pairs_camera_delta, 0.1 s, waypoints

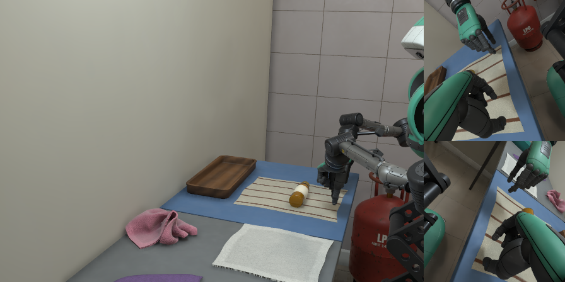R 448 140 1570, -2 97 25, -48 21 -85, 20, tips 15 22 124, 15 72 125, 6 43 74, -10 40 66, -22 39 59. L 366 168 1383, -4 96 28, -17 27 -95, 21, tips 15 -22 124, 15 -72 125, 6 -43 74, -10 -40 66, -21 -39 59. Base. Camera 584, 2 -96 -26

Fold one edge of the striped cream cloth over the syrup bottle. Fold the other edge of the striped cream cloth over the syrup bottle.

R: position x=+4 y=+15 z=+3 rotation rx=+0.6 ry=-0.1 rz=+0.3 grip=+1 thumb thumb_x=+0 thumb_y=+0 thumb_z=+0 index index_x=+0 index_y=+0 index_z=+0 middle middle_x=-1 middle_y=+0 middle_z=+0 ring ring_x=+0 ring_y=+0 ring_z=+0 little little_x=+1 little_y=-1 little_z=+0 | L: position x=+8 y=+31 z=+4 rotation rx=+0.5 ry=+7.5 rz=+0.5 grip=+1 thumb thumb_x=+0 thumb_y=+1 thumb_z=+0 index index_x=+0 index_y=+0 index_z=+0 middle middle_x=+0 middle_y=+0 middle_z=-1 ring ring_x=+0 ring_y=+0 ring_z=+0 little little_x=+0 little_y=+1 little_z=+0 | base forward=+1 left=+0 turn_left=+0.0
